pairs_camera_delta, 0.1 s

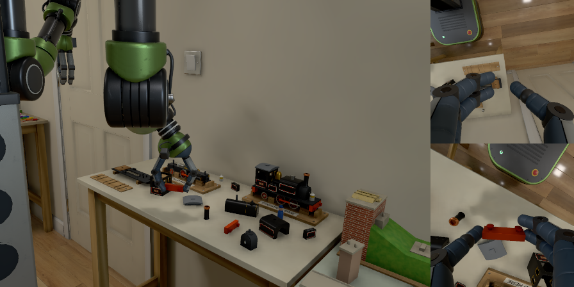R -113 118 964, -4 97 25, -99 -7 12, 48, tips 0 -33 146, 12 29 146, -12 35 147. L -493 -212 1139, -4 97 25, -58 -22 78, 20, tips 0 19 146, 12 -18 147, -12 -18 147. Base. Camera 452, 4 -97 -25

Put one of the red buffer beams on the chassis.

R: position x=+1 y=-22 z=-6 grip=-16 thumb thumb_x=+0 thumb_y=+7 thumb_z=-2 index index_x=+0 index_y=-2 index_z=-1 middle middle_x=+0 middle_y=-10 middle_z=-2 | L: position x=+0 y=-22 z=-6 grip=+1 thumb thumb_x=+0 thumb_y=+0 thumb_z=+0 index index_x=+0 index_y=+0 index_z=+0 middle middle_x=+0 middle_y=+0 middle_z=+0 | base forward=+0 left=+0 turn_left=+0.0
